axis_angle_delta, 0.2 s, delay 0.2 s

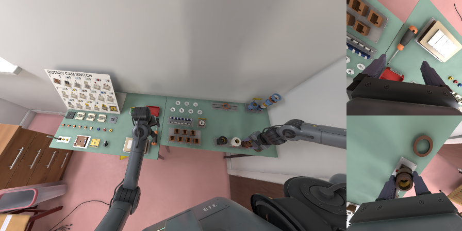R 168 -523 66, 0 0 -100, -97 -25 0, 45. L 461 45 126, 0 0 -100, 0 100 0, 94. Base. Camera 215 -19 821, 37 -13 -92, -33 -94 0

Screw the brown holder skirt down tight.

right position: 0.0 0.1 0.0; rotation: 0.00 0.00 -1.00 50.2; gripper: 3.6
left position: 0.0 0.0 0.0
base: 0.0 0.0 0.0
